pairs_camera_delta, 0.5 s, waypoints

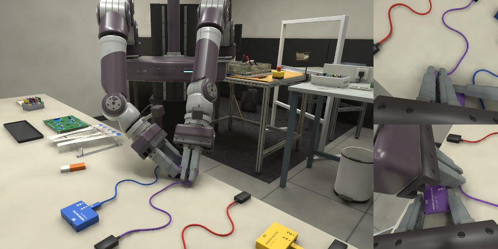R -25 108 691, 72 69 3, -26 32 -91, 44. L 4 124 643, -17 94 -30, -96 -9 25, 9. Camera 344, 1 -95 -31

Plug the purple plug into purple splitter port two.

R: position x=-1 y=+2 z=-1 rotation rx=-0.1 ry=+0.2 rz=+0.4 grip=-10 | L: position x=-1 y=+2 z=-4 rotation rx=+0.4 ry=+0.1 rz=-0.2 grip=-9
